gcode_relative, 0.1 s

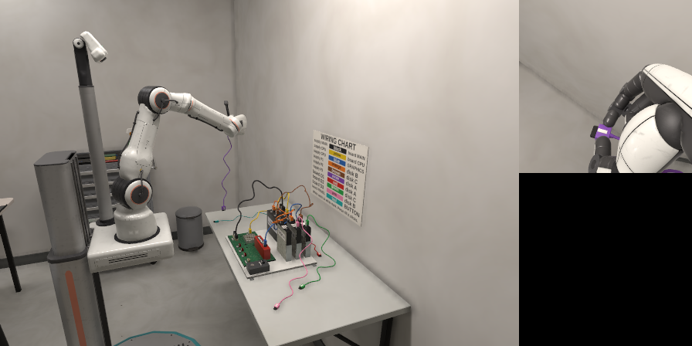R 574 526 572, -29 95 -10, 96 29 -2, 7, tips 25 46 154, 26 85 156, 9 64 89, -14 60 80, -31 60 72. Base. Camera 121 -1241 814, 33 90 -29, 94 -35 -1

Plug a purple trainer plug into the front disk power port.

G91 G1 X0.4 Y-0.2 Z1.7 A0.3 B0.0 C-0.2 S0.0
